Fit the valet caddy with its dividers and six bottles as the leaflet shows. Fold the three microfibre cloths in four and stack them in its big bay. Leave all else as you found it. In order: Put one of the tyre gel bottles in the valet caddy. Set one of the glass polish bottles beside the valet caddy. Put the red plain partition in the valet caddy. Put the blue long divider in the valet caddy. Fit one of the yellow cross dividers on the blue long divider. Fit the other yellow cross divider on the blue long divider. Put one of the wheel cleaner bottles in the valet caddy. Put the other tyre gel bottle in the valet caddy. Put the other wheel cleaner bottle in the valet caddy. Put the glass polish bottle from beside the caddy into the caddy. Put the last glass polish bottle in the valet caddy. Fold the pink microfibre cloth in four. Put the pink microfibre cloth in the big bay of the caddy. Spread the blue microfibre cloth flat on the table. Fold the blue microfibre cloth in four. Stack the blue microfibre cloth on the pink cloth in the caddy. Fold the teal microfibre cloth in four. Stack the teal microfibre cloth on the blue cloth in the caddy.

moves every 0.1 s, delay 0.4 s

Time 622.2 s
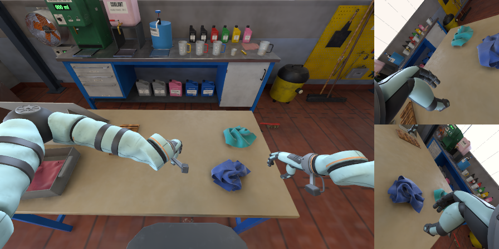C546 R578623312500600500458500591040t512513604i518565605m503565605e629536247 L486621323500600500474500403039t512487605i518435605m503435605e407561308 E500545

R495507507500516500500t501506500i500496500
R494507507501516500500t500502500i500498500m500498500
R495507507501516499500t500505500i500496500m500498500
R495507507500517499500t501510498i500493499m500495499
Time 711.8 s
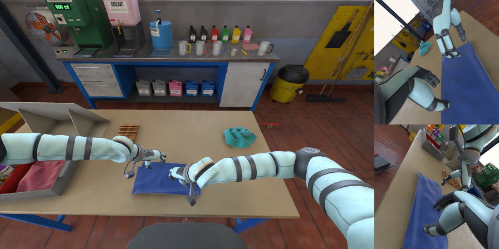C546 R487645309500600500415501553043t513512605i518567605m503568605e580590299 L463646328500600500411500454043t513489605i518433605m504433605e386563293 E500545

R487502496500485500500m500499500 L513502508500516500500i500501500
R486504496500486500500 L512502507500516500500
R490508497500488500500 L511506505500514499500
R494511498500490500500 L509511503501511499500
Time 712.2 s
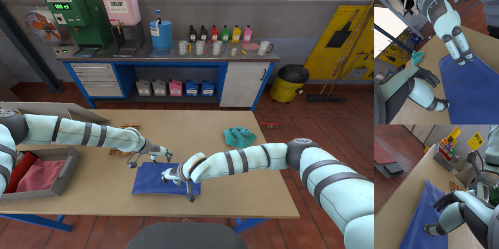C546 R481646308500600500405500533042t513512605i518566605m503567605e575585303 L468647333499600500403499477042t513488605i518433605m504433605e395558301 E500545

R497511499500492500500 L506513501501507500500e512514502
R499510499500495500500 L503511500500504500500e509509502
R500505498 L501505499e505506501
hold
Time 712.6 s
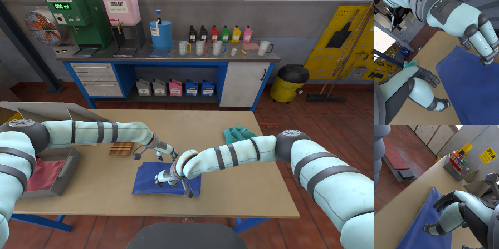C546 R475650307500600500400500510041t513512605i518566605m504566605e567581307 L474650337500600499400500503041t513488605i518434605m504434605e402571302 E500545

hold
L500499499
R501499499
hold
